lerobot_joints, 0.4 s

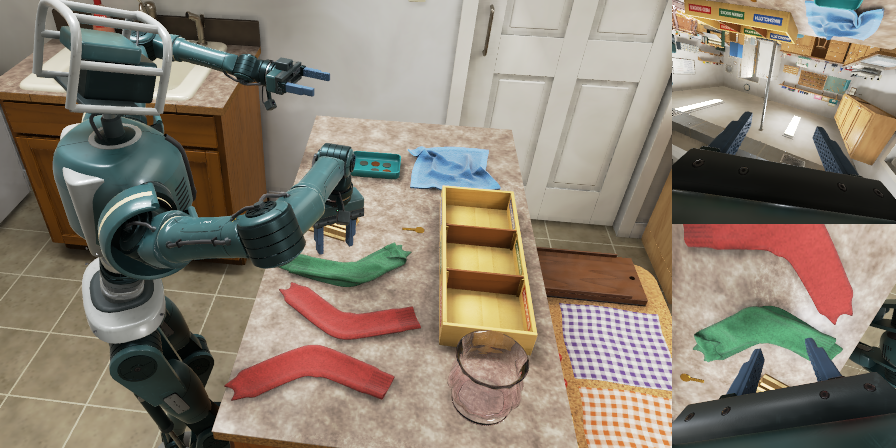R joints 133 50 -126 113 -66 80 141, 410 -234 88, 0 0 -100, -100 -2 0, 58. L joints 137 68 -137 115 -121 -11 -137, 536 190 250, 69 -73 -1, 73 69 1, 85. Torso joints 473. Base. Camera 37 -1117 900, 31 72 -62, 92 -38 1
{"right_j1.pos": 132.7, "right_j2.pos": 50.1, "right_j3.pos": -126.1, "right_j4.pos": 112.9, "right_j5.pos": -66.2, "right_j6.pos": 79.7, "right_j7.pos": 141.1, "right_grip.pos": 53, "left_j1.pos": 136.7, "left_j2.pos": 68.2, "left_j3.pos": -136.9, "left_j4.pos": 114.7, "left_j5.pos": -121.3, "left_j6.pos": -11.2, "left_j7.pos": -136.7, "left_grip.pos": 77, "t1.pos": 473.2, "forward.pos": 0.0, "left.pos": 0.0, "turn_left.pos": 0.0}

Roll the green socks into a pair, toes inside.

{"right_j1.pos": 127.5, "right_j2.pos": 50.9, "right_j3.pos": -125.8, "right_j4.pos": 114.1, "right_j5.pos": -70.9, "right_j6.pos": 76.8, "right_j7.pos": 144.4, "right_grip.pos": 53, "left_j1.pos": 136.5, "left_j2.pos": 68.2, "left_j3.pos": -136.7, "left_j4.pos": 114.7, "left_j5.pos": -121.2, "left_j6.pos": -11.2, "left_j7.pos": -136.8, "left_grip.pos": 77, "t1.pos": 473.5, "forward.pos": 0.1, "left.pos": 0.2, "turn_left.pos": 0.0}
